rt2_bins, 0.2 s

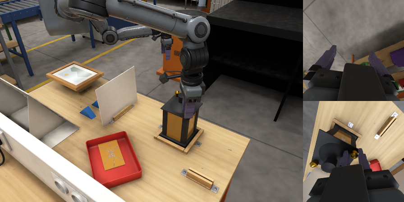R 381 -602 174, 0 0 -100, -14 -99 0, 28. L 556 213 2, 0 0 -100, 0 -100 0, 94. Base. Camera 106 -1183 684, 20 78 -59, 97 -25 -1

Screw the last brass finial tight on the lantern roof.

0 128 128 128 128 128 214 180 128 128 128 128 128 128 0 128 128 128
